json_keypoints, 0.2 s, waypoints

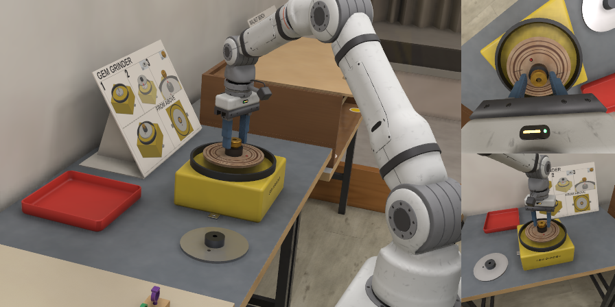R 590 -346 972, 0 0 -100, 27 96 0, 47. Camera -98 1123 1597, 40 -84 -38, -89 -45 7
{"arm": {"points": [590.1, -345.7, 1091.7, 580.6, -377.7, 971.7, 598.8, -313.4, 971.7]}}

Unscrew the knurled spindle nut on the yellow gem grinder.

{"arm": {"points": [590.3, -345.8, 1092.2, 586.2, -358.5, 972.2, 593.5, -332.7, 972.2]}}
